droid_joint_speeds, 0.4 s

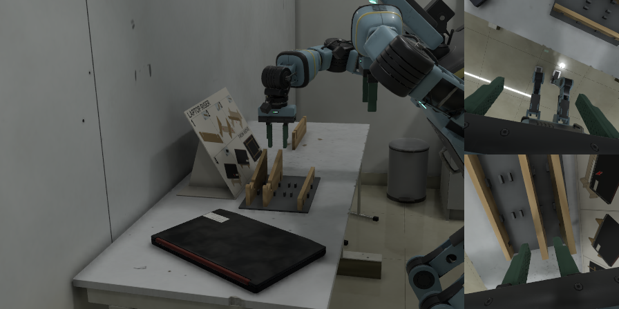R joints 139 19 -107 79 -73 83 155, 585 -93 135, 0 -1 -100, 99 -15 0, 36. L joints 154 39 -79 123 128 -101 90, 337 142 311, 0 0 -100, 0 -100 0, 110. Torso joints 313. Base. Camera 517 1606 609, 12 -95 -28, -99 -11 -4

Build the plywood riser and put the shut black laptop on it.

[-0.01, -0.07, 0.01, -0.05, 0.01, 0.01, 0.01, 0.68, 0.00, 0.01, 0.00, 0.00, 0.00, 0.00, 0.00, 0.00, 0.000, 0.000, 0.000, 0.000]
